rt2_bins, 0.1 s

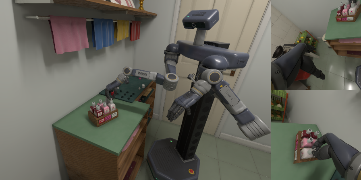R 590 -111 168, 8 -1 -100, 100 -1 8, 2, tips 14 37 124, 24 55 125, 5 54 124, -10 42 56, -22 42 51. L 292 295 264, 0 0 -100, -100 0 0, 96, tips 15 12 123, 21 -106 124, 4 -106 125, -13 -107 122, -28 -104 102. Base. Camera 677 765 678, -26 -85 -45, -96 28 4

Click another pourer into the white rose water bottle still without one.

0 128 128 124 128 128 128 255 128 128 128 128 128 128 128 128 128 128 128 128 128 128 128 128 128 128 128 128 128 0 128 128 128 128 128 128 128 128 128 128 128 128 128 128 128 128 128 128
